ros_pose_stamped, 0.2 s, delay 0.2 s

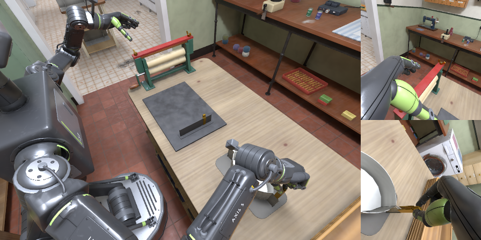R 565 -473 144, 3 -36 -93, 100 3 2, 0, tips 15 37 125, 16 56 126, 6 44 66, -10 42 59, -22 40 53. L 453 337 350, 65 -35 -67, -59 -79 -16, 96, tips 15 12 123, 21 -106 124, 4 -106 125, -13 -107 122, -28 -104 102. Base. Camera 255 -518 691, 26 60 -76, 87 -49 -9
right_pose: {position: {x: 0.5648, y: -0.4729, z: 0.1435}, orientation: {x: 0.686, y: 0.704, z: -0.121, w: 0.137}}
right_gripper: {position: 0.0000}
right_thumb: {thumb_x: 0.0152, thumb_y: 0.0372, thumb_z: 0.1247}
right_index: {index_x: 0.0160, index_y: 0.0561, index_z: 0.1258}
right_middle: {middle_x: 0.0063, middle_y: 0.0438, middle_z: 0.0661}
right_ring: {ring_x: -0.0103, ring_y: 0.0417, ring_z: 0.0587}
right_little: {little_x: -0.0218, little_y: 0.0403, little_z: 0.0532}
left_pose: {position: {x: 0.4532, y: 0.3374, z: 0.3496}, orientation: {x: 0.857, y: -0.320, z: 0.400, w: 0.058}}
left_gripper: {position: 0.0960}
left_thumb: {thumb_x: 0.0150, thumb_y: 0.0120, thumb_z: 0.1231}
left_index: {index_x: 0.0211, index_y: -0.1057, index_z: 0.1242}
left_middle: {middle_x: 0.0040, middle_y: -0.1062, middle_z: 0.1253}
left_ring: {ring_x: -0.0126, ring_y: -0.1069, ring_z: 0.1215}
left_little: {little_x: -0.0282, little_y: -0.1044, little_z: 0.1022}
base: {forward: 0.0000, left: 0.0000, turn_left: 0.000}

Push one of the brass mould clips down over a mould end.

right_pose: {position: {x: 0.5645, y: -0.4729, z: 0.1299}, orientation: {x: 0.690, y: 0.700, z: -0.122, w: 0.138}}
right_thumb: {thumb_x: 0.0157, thumb_y: 0.0432, thumb_z: 0.1229}
right_index: {index_x: 0.0170, index_y: 0.0499, index_z: 0.1239}
right_middle: {middle_x: 0.0062, middle_y: 0.0437, middle_z: 0.0666}
right_ring: {ring_x: -0.0105, ring_y: 0.0421, ring_z: 0.0593}
right_little: {little_x: -0.0215, little_y: 0.0403, little_z: 0.0531}
left_pose: {position: {x: 0.4533, y: 0.3379, z: 0.3494}, orientation: {x: 0.857, y: -0.320, z: 0.400, w: 0.057}}
base: {forward: 0.0001, left: 0.0000, turn_left: 0.000}
